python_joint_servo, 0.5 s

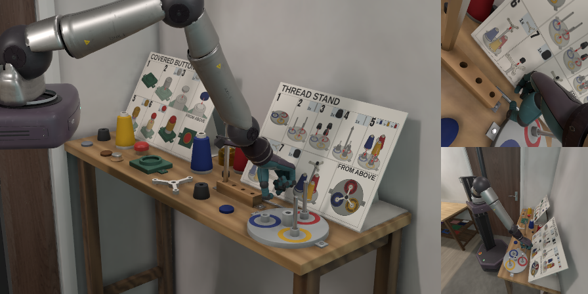R joints 10 72 21 85 -37 -8 -20, 629 109 23, 12 -12 -99, 69 72 0, 10, tips 17 29 106, 18 65 108, 6 44 74, -10 40 66, -22 40 59. Torso joints 812. Base. Camera 359 -1384 674, 8 94 -32, 100 -9 0
arm.servo_j([0.177, 1.262, 0.362, 1.491, -0.645, -0.141, -0.355])
arm.gripper.move(0.010)
arm.move_thumb(0.017, 0.029, 0.106)
arm.move_index(0.018, 0.065, 0.108)
arm.move_middle(0.006, 0.044, 0.074)
arm.move_ring(-0.010, 0.040, 0.066)
arm.move_little(-0.022, 0.040, 0.059)
torso.move(0.812)
base.move(0.000, 0.000, 0.000)

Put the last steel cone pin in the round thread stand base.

arm.servo_j([0.164, 1.325, 0.346, 1.449, -0.646, -0.166, -0.362])
arm.move_thumb(0.018, 0.029, 0.106)
arm.move_index(0.018, 0.064, 0.108)
arm.move_little(-0.021, 0.040, 0.058)
